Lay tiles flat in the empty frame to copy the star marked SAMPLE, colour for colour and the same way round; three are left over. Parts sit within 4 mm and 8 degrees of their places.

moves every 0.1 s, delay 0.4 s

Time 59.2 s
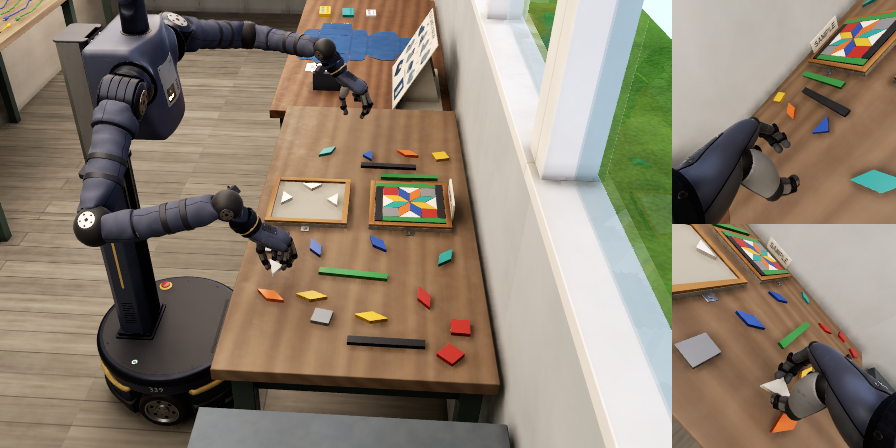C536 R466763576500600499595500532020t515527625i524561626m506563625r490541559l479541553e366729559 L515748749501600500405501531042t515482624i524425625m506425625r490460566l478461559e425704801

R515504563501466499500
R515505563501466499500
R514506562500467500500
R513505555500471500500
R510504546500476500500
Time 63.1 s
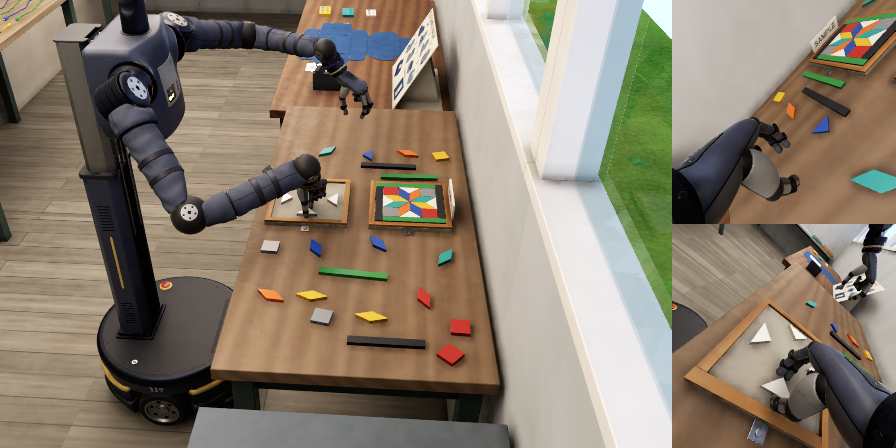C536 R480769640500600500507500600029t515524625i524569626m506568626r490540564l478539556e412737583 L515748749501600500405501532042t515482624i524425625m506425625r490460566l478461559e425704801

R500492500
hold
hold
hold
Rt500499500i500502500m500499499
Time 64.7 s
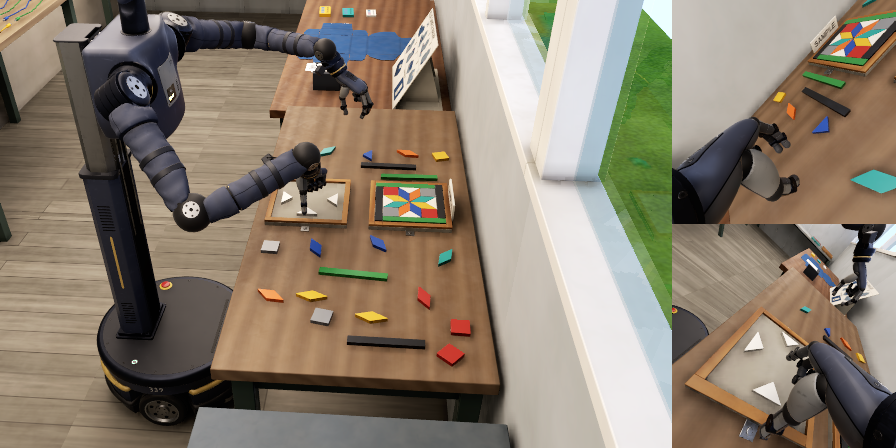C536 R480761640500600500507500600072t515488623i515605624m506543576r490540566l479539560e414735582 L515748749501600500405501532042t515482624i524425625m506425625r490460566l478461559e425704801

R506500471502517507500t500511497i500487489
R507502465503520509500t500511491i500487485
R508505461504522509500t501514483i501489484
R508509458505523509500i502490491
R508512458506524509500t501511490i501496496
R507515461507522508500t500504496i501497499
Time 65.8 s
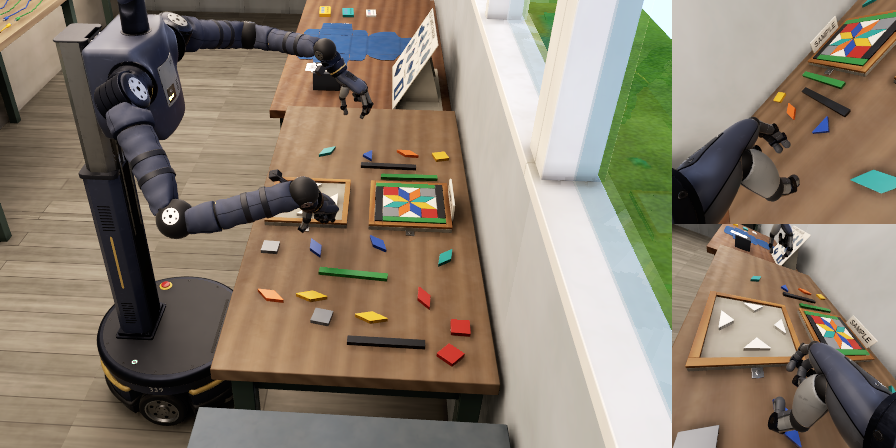C536 R485765610480596521564497577025t517519606i517575607m506544575r490540566l479539560e404734573 L515748749501600500405501532042t515482624i524425625m506425625r490460566l478461559e425704801

Rt500501501i500500501m500500502r500500501l500500501
R500502499t500501500i500499500m500500501
Ri500502501m500500501r500500501
Ri500501500
hold
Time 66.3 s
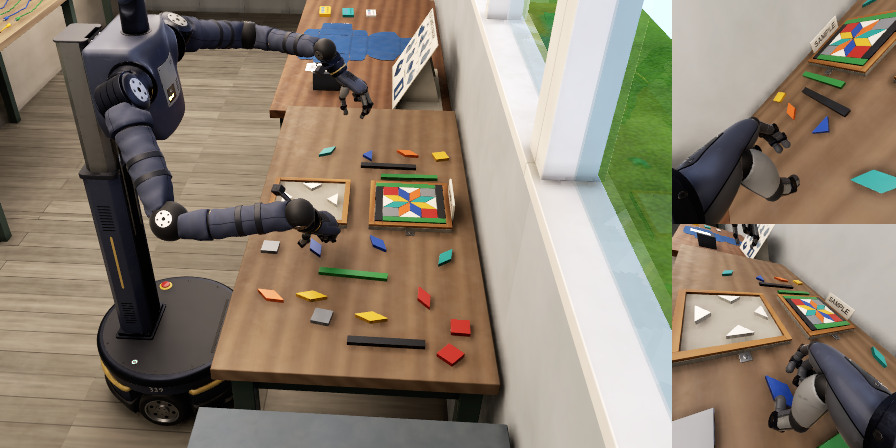C536 R487769603480594528574496567022t516520606i517571607m506544573r490540565l479539559e402734572 L515748749501600500405501531042t515482624i524425625m506425625r490460566l478461559e425704801

hold
R500506500
R500512499500500501500
R500516500
R501515500
R500511500
R500507499
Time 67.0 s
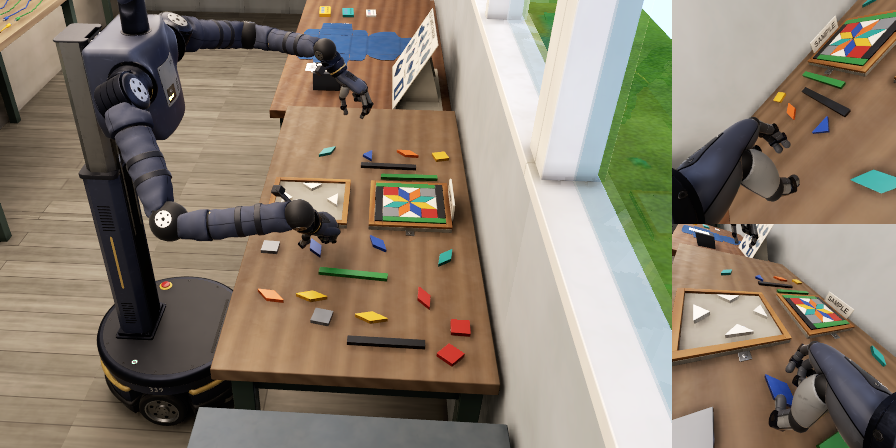C536 R487771602480594528574496567022t516521606i517572608m506544574r490540566l478539559e402735573 L515748749501600500405501532042t515482624i524425625m506425625r490460566l478461559e425704801

hold
R500502500
hold
hold
Rt501505500i501495500
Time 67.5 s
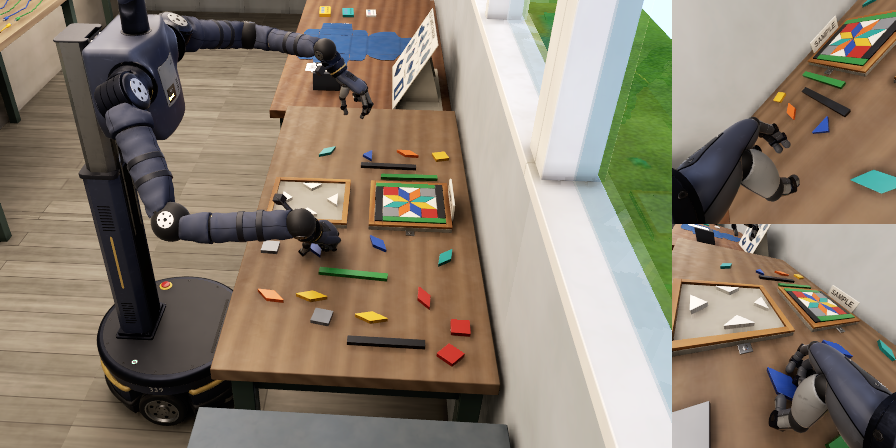C536 R487776602479594528574497567022t516521606i517572608m506544574r490540566l478539559e402736574 L515748749501600500405501532042t515482624i524425625m506425625r490460566l478461559e425704801

hold
hold
Rt500502500i500495500
Rt500499500i499500500
Ri500498499r500500499
Rt500502499i501497498m500500497r500500497l501501498
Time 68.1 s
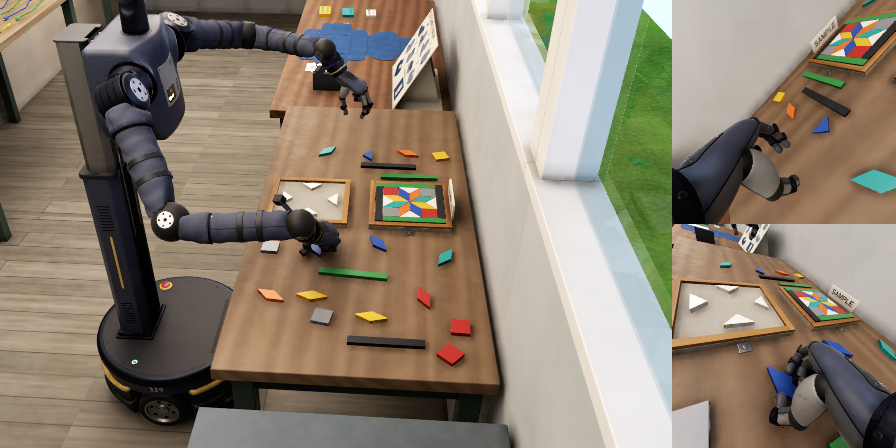C536 R487776602479594528574497567015t517525606i517567608m506544574r490540566l478539559e402736574 L515748749501600500405501532042t515482624i524425625m506425625r490460566l478461559e425704801

Rt500502499
R500497500t500504499i500496499m500500497r500500497l501500497
R500490500i500495499m500500497r500500497l500500498
R500483503t500504498i501494498m500500497r500500497l500500498
R499481509m500500497r500500497l500500498
R499483520t500502499i501495499m500500497r500500497l500501498
R498488531500501500500r500501498l500501498
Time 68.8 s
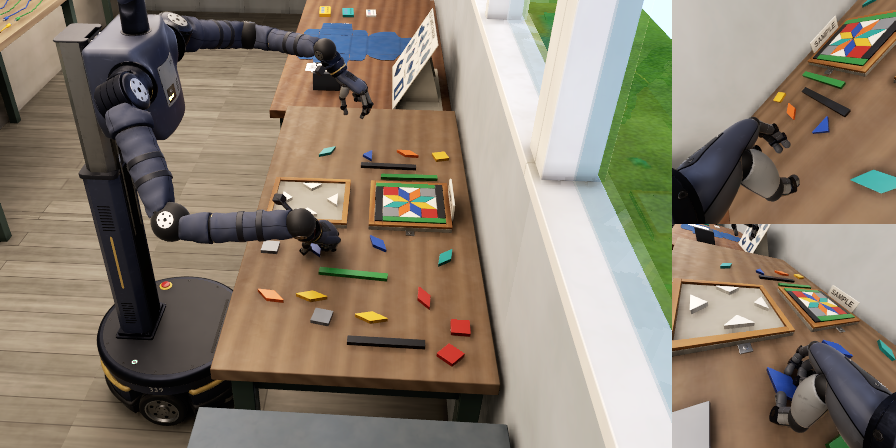C536 R487774602479594528574497567015t517525607i517567608m506544570r490540562l479540556e402736574 L515749749501600500405501532042t515482624i524425625m506425625r490460566l478461559e425704801

R497493541
R497498547r500502500
R497501551
R497504552
R497506548
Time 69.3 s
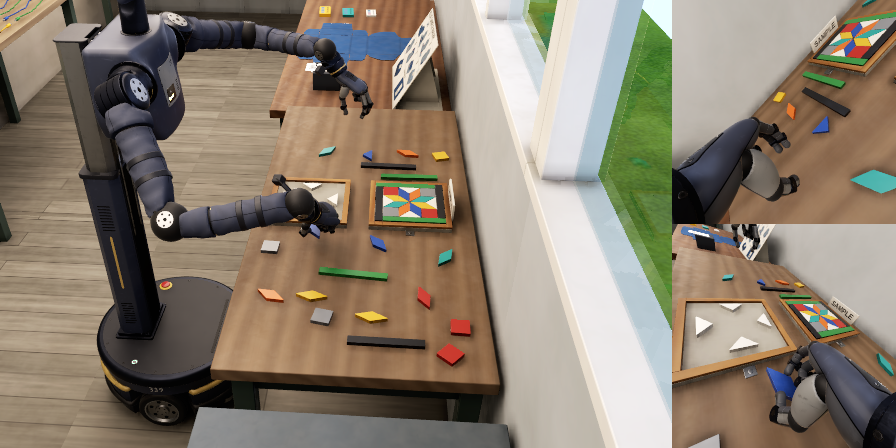C536 R486766615480594528575497566015t517526607i518567609m506544566r490541559l478541553e402737575 L515748749501600500405501532042t515482624i524425625m506425625r490460566l478461559e425704801

R498507541
R498507532
R499505522
R499504513
R499503506500501500500
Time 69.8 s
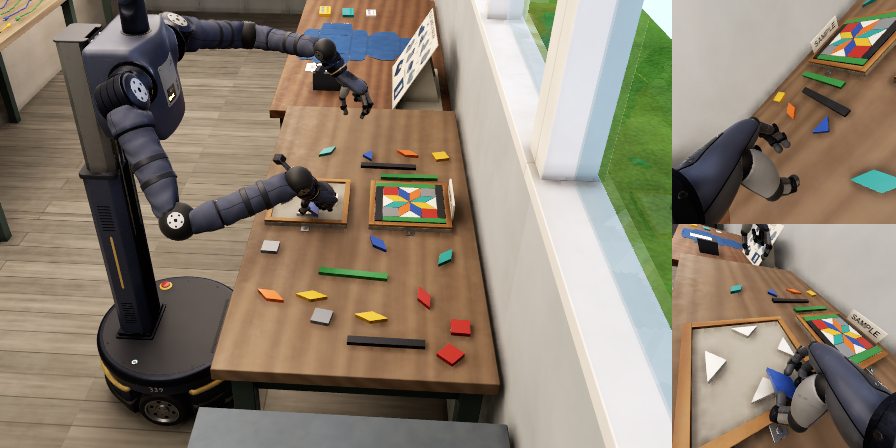C536 R485768640479594528575497566015t518526607i518567609m506544566r490542559l478541553e405742584 L515749749501600500405501531042t515482624i524425625m506425625r490460566l478461559e425704801

hold
hold
R500501500
hold
hold
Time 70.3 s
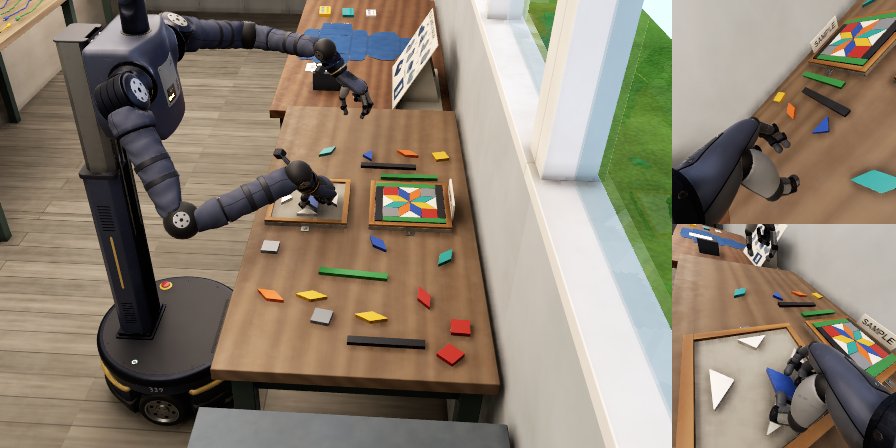C536 R484769647480594528575497566015t518526607i518567609m506544566r490542559l478541553e406744587 L515748749501600500405501532042t515482624i524425625m506425625r490460566l478461559e425704801

hold
R501503500
R501505500501500500500
R501506500
R500505500
R500504500
hold
R499502500
hold
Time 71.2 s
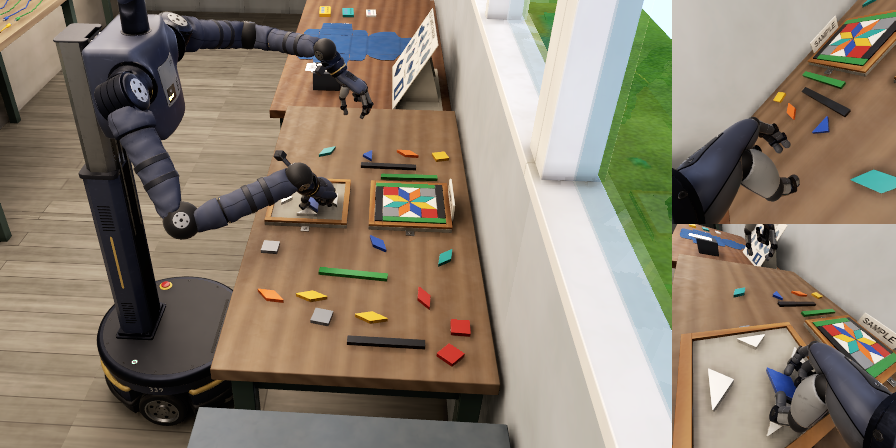C536 R485771647480594529575496565015t518526607i518567609m506544566r490542559l478541553e405744587 L515749749501600500405501532042t515482624i524425625m506425625r490460566l478461559e425704801

hold
hold
Lt500501500i500498500
Lt500507501i498491501m499509497
Lt500518501i495480501m499524480
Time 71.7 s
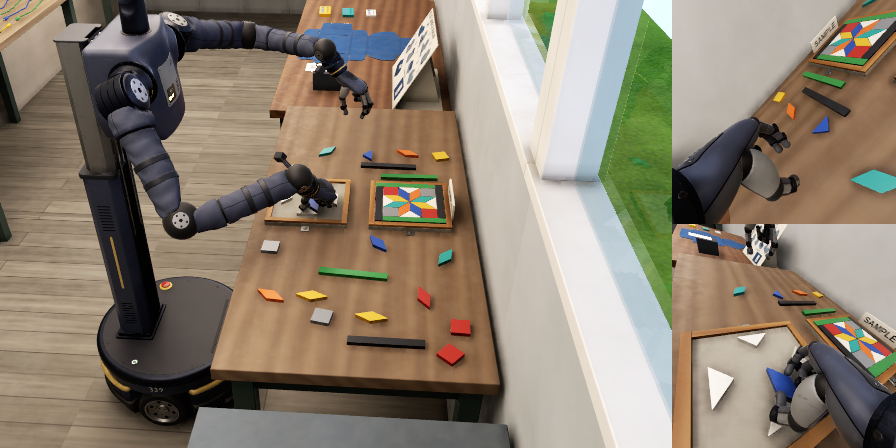C536 R484772647480594529575496565015t518526607i518567609m506544566r490542559l478541553e405744587 L515748749501600500405501531042t515482624i524425625m506425625r490460566l478461559e425704801

Lt500526500i494478500m500530459
Lt500524498i494479497m500521460
Li498488497m501507471
Li497494498m501501488
Lm500500494
hold
Rt499501499i501495497m500500501 Lt500498501
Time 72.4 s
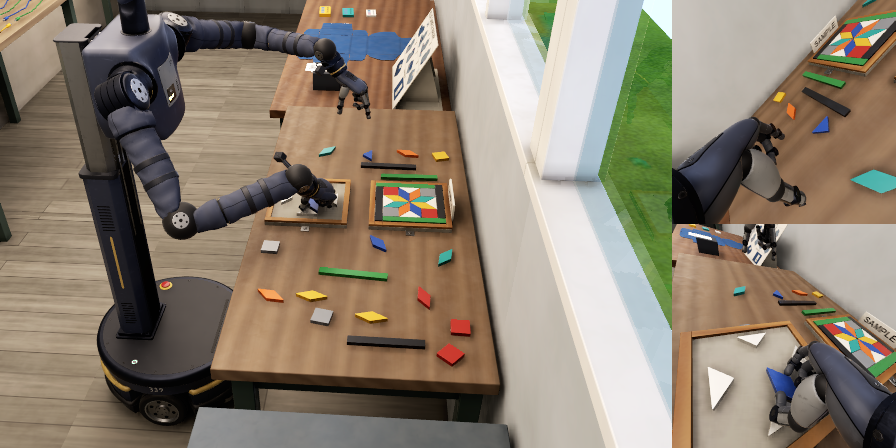C536 R484772647480594529575496565015t518526607i518567609m506544566r490542559l478541553e405744587 L515748749501600500405501531067t515509624i517398625m506456583r490460566l478461559e425704801

Rt499501500i500498499 Lt500486502i500509502
Rt500499500i500501500m500500499 Lt500484501i500511502
Rt500498500i500502500m500500499 Lt500487501i500512501
Rt500497500i500503500 Li500511494
Rt500497500i500503500 Li500511490
